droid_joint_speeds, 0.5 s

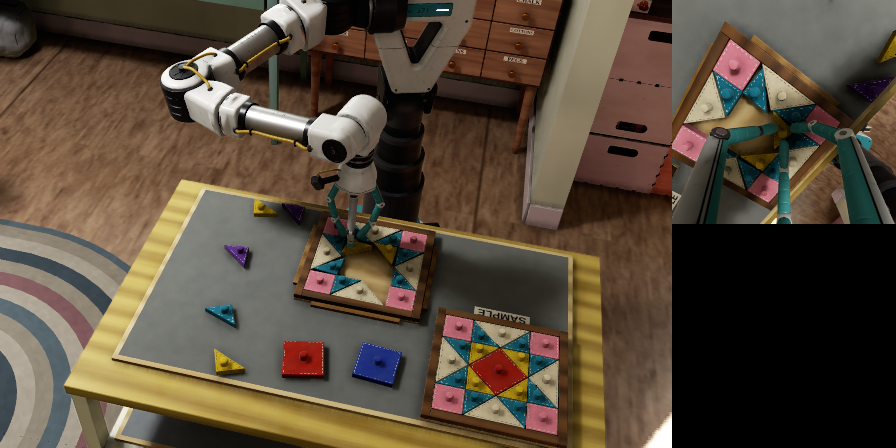R joints 79 56 -72 112 -96 98 68, 461 -202 871, 0 1 -100, -97 24 0, 22, tips 0 -17 200, 15 9 199, -15 9 199. Torso joints 288. Base. Camera 1579 -434 1992, -71 13 -69, 13 99 5

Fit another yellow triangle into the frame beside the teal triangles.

[-0.03, 0.59, 0.06, 0.30, 0.13, -0.07, -0.03, 0.87, 0.000, 0.000, 0.000, 0.000, 0.000, 0.000, 0.000, 0.000, 0.000, 0.001, 0.000, 0.000, 0.000]
